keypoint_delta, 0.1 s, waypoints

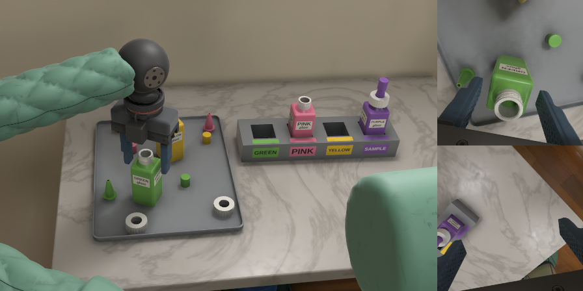R 547 547 973, 0 100 0, 90 0 -43, 110. L -103 729 822, 0 100 0, 94 0 -33, 64. Camera 829, 3 64 77, 100 -4 0

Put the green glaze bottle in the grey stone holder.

R500500499500499499501499502 L500508500500499500501500501
